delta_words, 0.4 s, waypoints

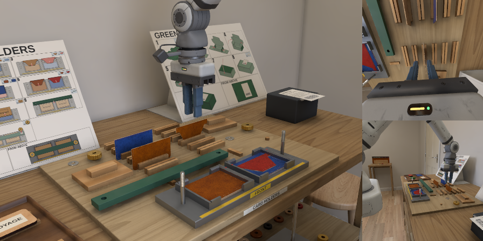R 24 272 853, 2 100 -3, -64 3 77, 22. Base. Camera 1191, -1 33 94, 100 2 0

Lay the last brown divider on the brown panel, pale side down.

R left 4 away 5 tipaway 1 tipleft 1 B500500500
